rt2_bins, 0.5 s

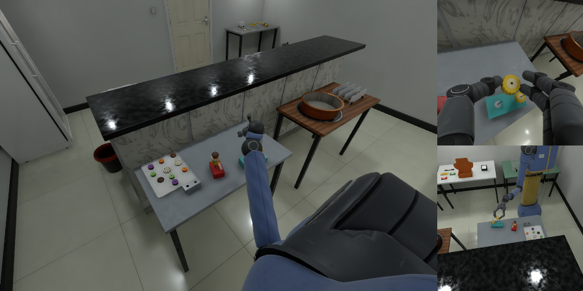R 703 -754 250, 54 -52 -67, -53 -82 21, 37, tips 0 -27 175, 15 33 178, -15 30 177. Base. Head -38 42. Camera 120 -60 956, 58 -46 -67, -62 -78 0

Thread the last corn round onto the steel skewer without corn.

0 121 109 128 130 131 130 218 128 128 128 128 128 128 128 128 128 128 128 128 128 128
